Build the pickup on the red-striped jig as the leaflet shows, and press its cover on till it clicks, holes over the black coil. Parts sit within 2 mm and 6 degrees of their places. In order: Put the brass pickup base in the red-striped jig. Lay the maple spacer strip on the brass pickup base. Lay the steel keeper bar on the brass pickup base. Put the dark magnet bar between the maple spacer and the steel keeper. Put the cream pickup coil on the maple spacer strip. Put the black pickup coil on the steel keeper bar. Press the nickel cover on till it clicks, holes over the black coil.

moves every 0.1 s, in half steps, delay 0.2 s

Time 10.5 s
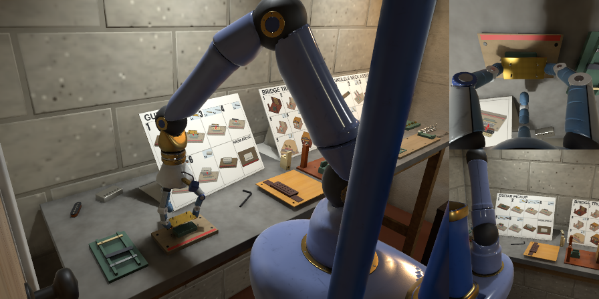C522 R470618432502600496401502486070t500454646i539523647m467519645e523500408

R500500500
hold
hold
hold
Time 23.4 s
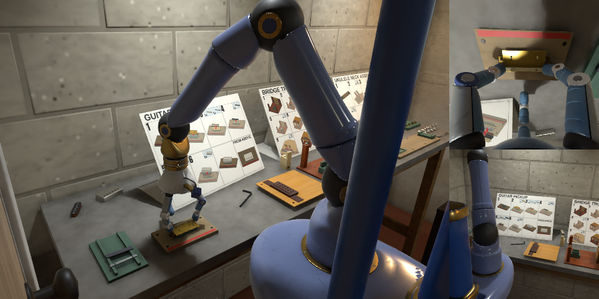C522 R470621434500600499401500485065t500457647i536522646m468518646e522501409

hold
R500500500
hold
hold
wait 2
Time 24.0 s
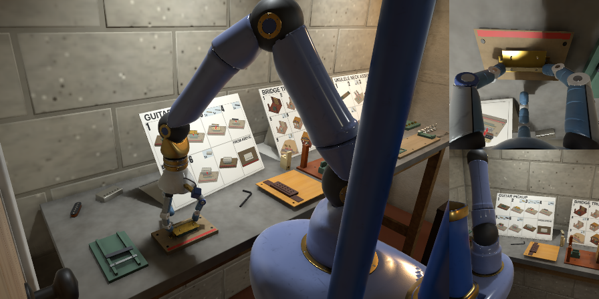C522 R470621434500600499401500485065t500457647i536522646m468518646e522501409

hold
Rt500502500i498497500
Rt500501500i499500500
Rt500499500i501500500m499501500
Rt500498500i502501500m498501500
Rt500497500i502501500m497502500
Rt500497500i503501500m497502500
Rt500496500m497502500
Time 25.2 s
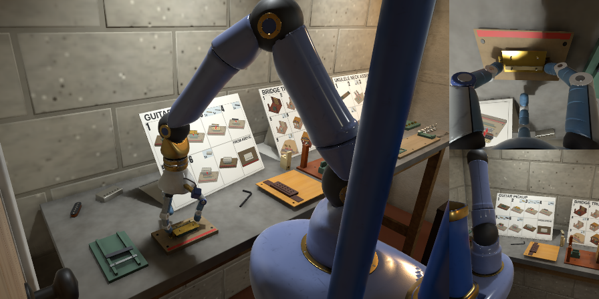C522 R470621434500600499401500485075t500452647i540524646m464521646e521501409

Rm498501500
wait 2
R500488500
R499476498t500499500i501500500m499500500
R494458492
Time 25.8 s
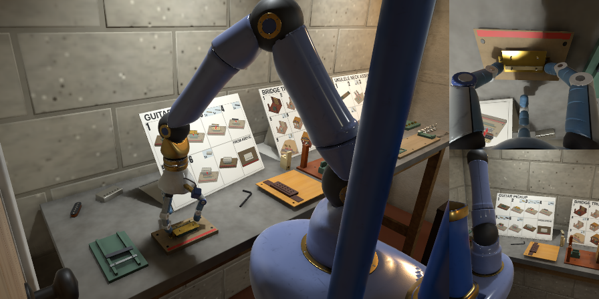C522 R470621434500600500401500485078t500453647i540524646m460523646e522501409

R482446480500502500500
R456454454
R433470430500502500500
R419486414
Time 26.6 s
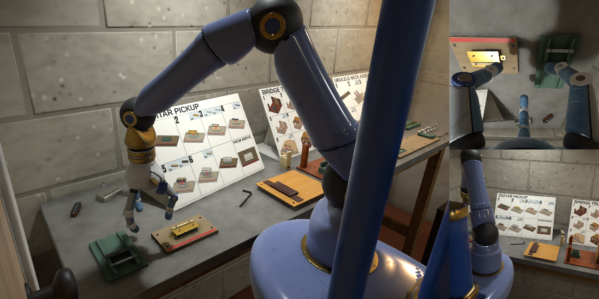C522 R452609415501600500401501487079t500452647i541524646m459523646e518502401

R474546473
R490538489
R498524496501500502500
R502510499
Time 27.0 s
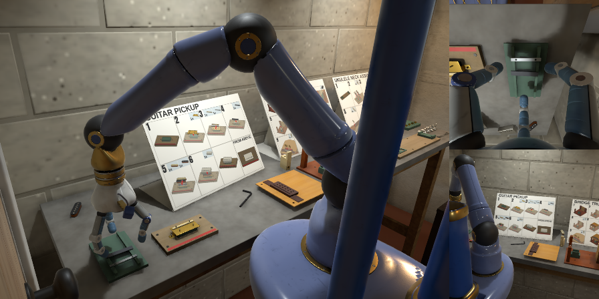C522 R441616403501600500401501488079t500452647i541524646m459523646e508509398

R501504502
R501500502
hold
hold
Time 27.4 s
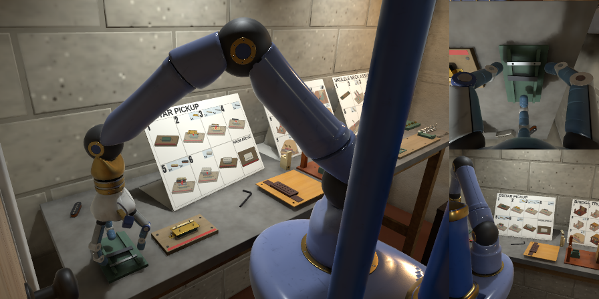C522 R440619403500600500401501488079t500452647i541524646m459523646e507510397

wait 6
R500508500
R502514499
R502518499500502500500
R500518500
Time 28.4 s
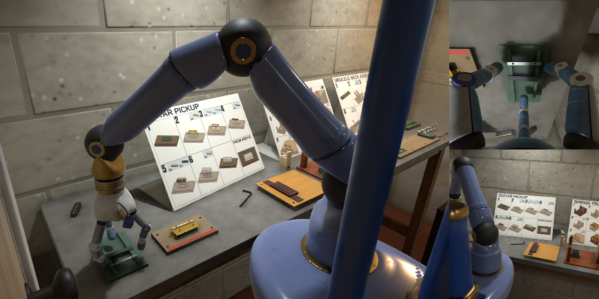C522 R440620403500600500401500488079t500452647i541524646m459523646e506510397

R500516500
R500510500
hold
hold
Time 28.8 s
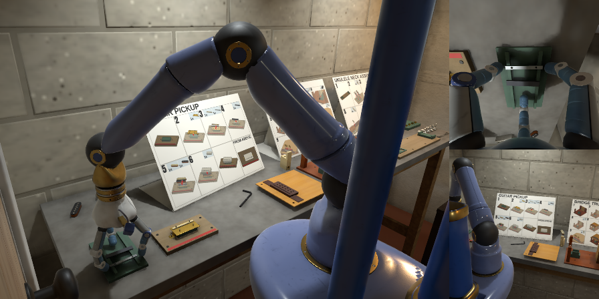C522 R440624403500600500401500489079t500452647i541524646m459523646e505512397

Rt500503500i498499500m503499500
Rt500508500i493496500m507496500
Rt500501500i498499500m502499500
Rt500504499i494497499m506497499
Ri496497499
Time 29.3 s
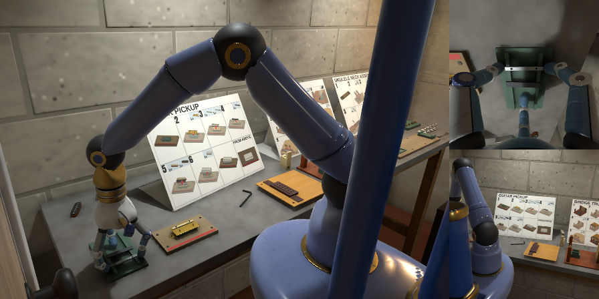C522 R441624403500600500401500489073t500455647i539522646m461522646e505512397

Rt500505499i495496499
Rt500505500m503498500
Ri495495500
hold
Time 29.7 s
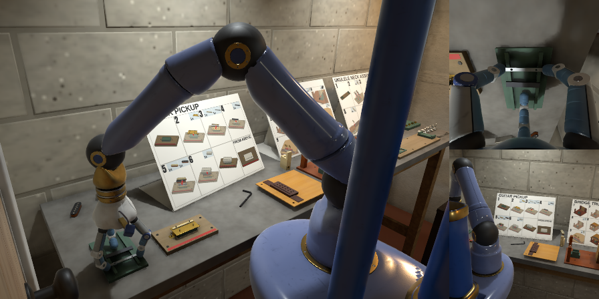C522 R441624403500600500401500489066t500457646i536522646m467519645e505512397

hold
R500490500
R501476502
R508458507
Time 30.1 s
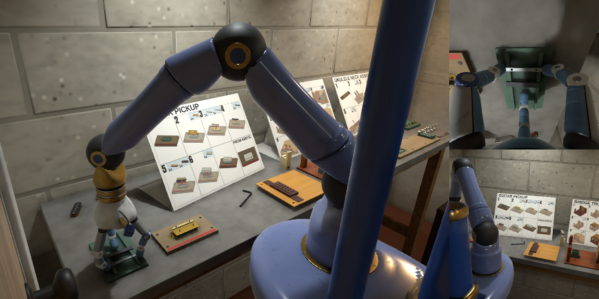C522 R441624403500600500401500489065t500457647i535522647m468518646e505512397

R519446516
R544450537500498500500e546462509
R569464560499498498500e557460517
R585480575499498498500e559464525
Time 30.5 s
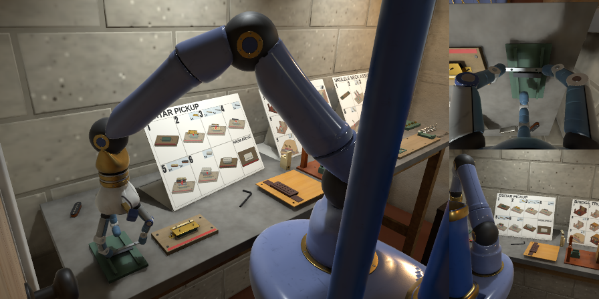C522 R443615405500600500401500489065t500457647i535522647m469518646e509508398

R590494577499498498500e555470527
R588504573498498496500i497494499e545476525
R579510569498498496500
R558522552
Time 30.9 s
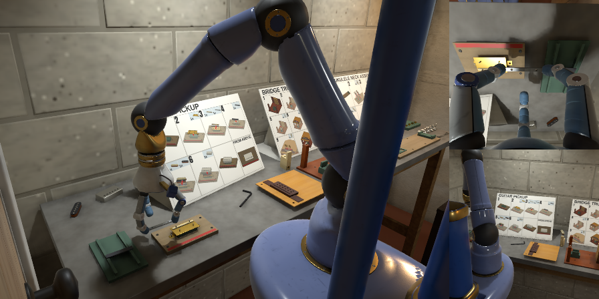C522 R462612420500600499401500487065t500457647i535522647m469518646e522500402

R538532533
R518530514
R506520504
R500510500
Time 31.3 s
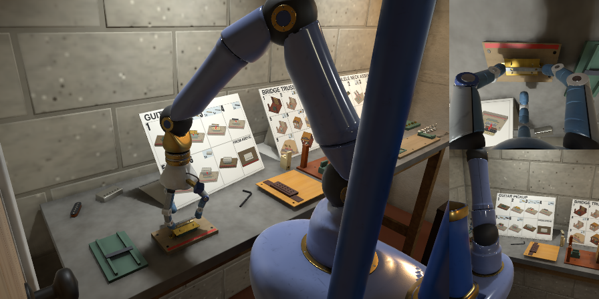C522 R473617430501600498401501486065t500457647i536522647m469518646e526498407

hold
hold
hold
hold
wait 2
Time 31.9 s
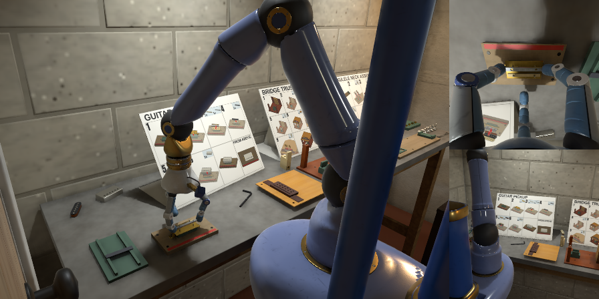C522 R473619430502600499401501486065t500457647i536522647m469518646e525499407

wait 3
R500502500
R500504500497500499500
R500504500
R500504500
hold
R500502500
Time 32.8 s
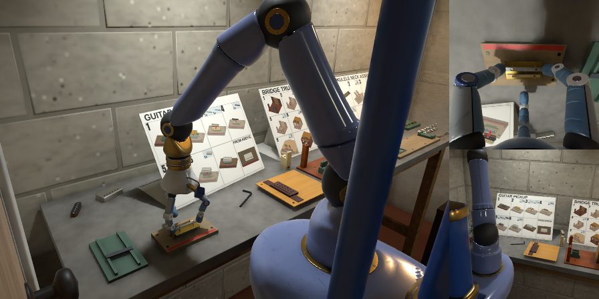C522 R473620430502600497401502486065t500457647i536522647m469518646e524499408

R501502502
R501502502
R500504500
hold
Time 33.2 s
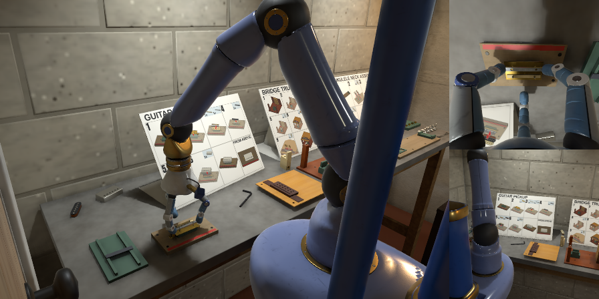C522 R473620430502600497401502486065t500457647i536522647m469518646e524499408

R500502500
hold
R500502500
R500502500
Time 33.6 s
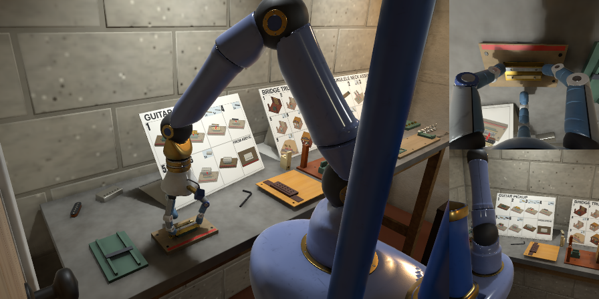C522 R473621430502600497401502486065t500457647i536522647m469518646e523500408

hold
hold
R500502500
hold
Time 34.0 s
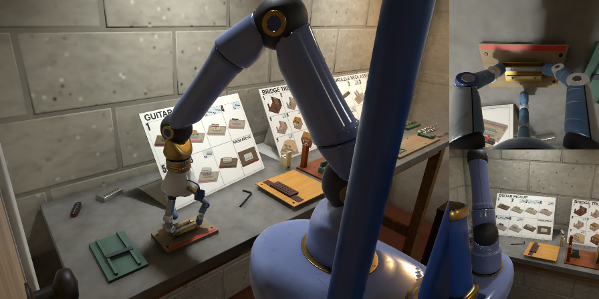C522 R473621430502600497401502486065t500457647i536522647m469518646e523500408

R500500500
hold
hold
hold
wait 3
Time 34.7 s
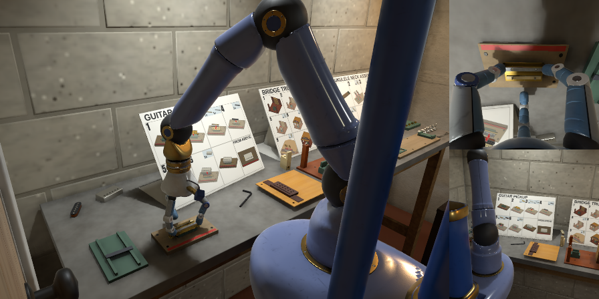C522 R473621430502600497401502486065t500457647i536522647m469518646e523500408

Rt500503499i498496499
Rt500501500i500499500
Rt500499500i501500500m499500500
Rt500498500i501501500m498501500
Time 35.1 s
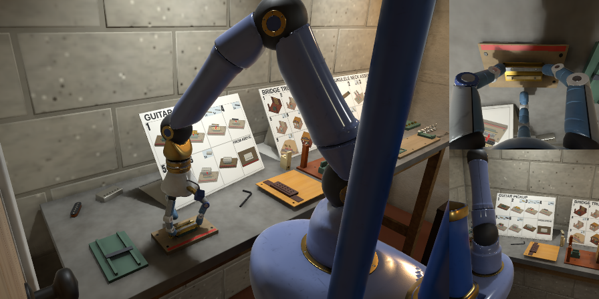C522 R473621430502600497401502486065t500457647i536522647m469518646e523500408

Rt500498500i502501500m497502500
Rt500497500i502501500m497502500
Rt500496500i503502500m497502500
Ri502501500
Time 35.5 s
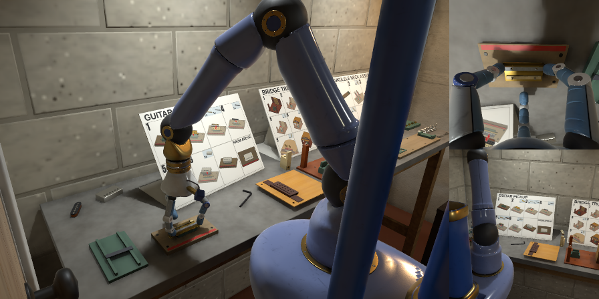C522 R473621430502600497401502486069t500455647i538523647m467519646e523500408

Rt500499500m495503501
Rt500501500i501500500m495503501
hold
hold
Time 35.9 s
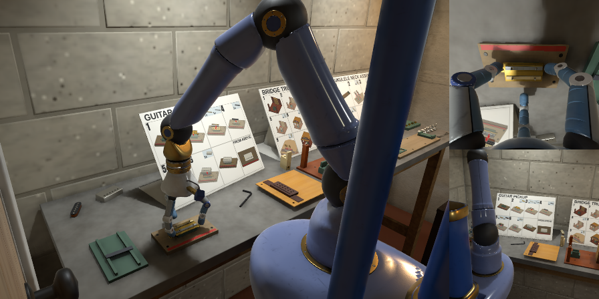C522 R473621430502600497401502486075t500451647i540524647m464521646e523500408

R500488500t500501500
R500474500500502500500t500503500i498498500m503499500
R492458493500510500500t500508500i493495500m508496500
R477448484500522500500t500512500i490494500m510494500
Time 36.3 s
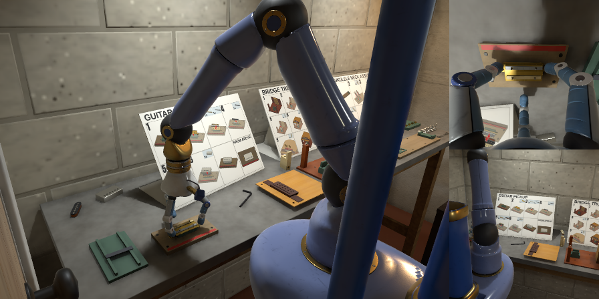C522 R473620430502600497401502486078t500452647i540524647m460523647e524500408

R448454465502548499500t500512500i490494500m510494500
R423470446502572499500t500512500i489494500m510494500
R413488438503586501500t500513500i489494500m511494500
R413498439503590501500t500513500i489494500m511494500
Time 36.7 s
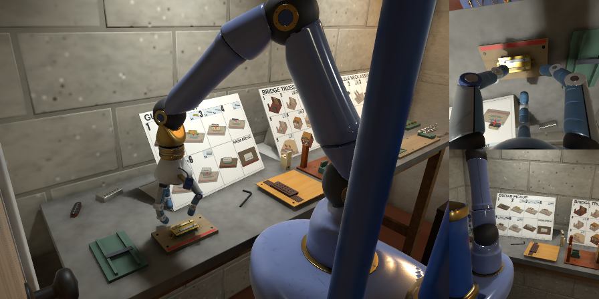C522 R467611426501600498400501506056t500464647i532518647m469518647e526498405

R414504441503586501500t500506500i495497500m505497500
R417512442501578502500t500505498i493496497m506496497
R436528455501556502500t500503500i498498500m502499500
R460540472501532502500t500502499i498499499m502499499
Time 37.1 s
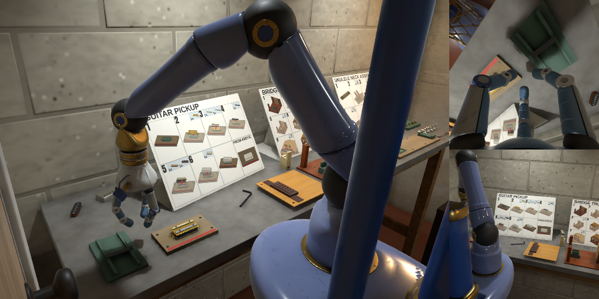C522 R448609413501600500423501564029t500478647i520512647m480512647e515504397

R481536489t500505498i494496497m507496497
R496522497498504501500t500501501i499500501m501500501
R501510502t500501500i499499500m501500500
R501504502t500505499i494496498m505497498
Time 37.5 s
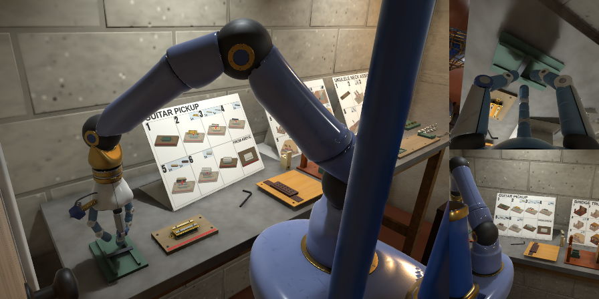C522 R438616406501600500444500583021t500482645i516509645m484509645e506511392

Rt500501500i499500500m499500500
Rt500503499i496498499m504497499
Rt500496501i503502502m497502502
Rt500497501
